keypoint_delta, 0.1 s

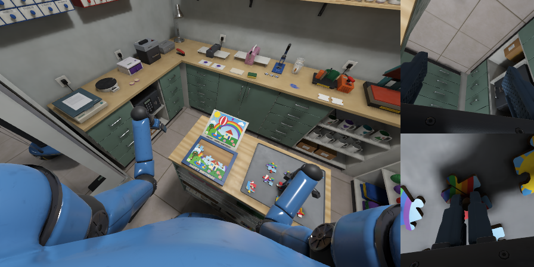R 484 792 209, 0 100 0, -70 0 -71, 10. L -270 654 515, 4 94 34, -99 0 12, 94. Base. Camera 822, 0 81 59, 100 0 0

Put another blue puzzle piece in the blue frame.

R500499500493499492507499506 L500500500 B500500500
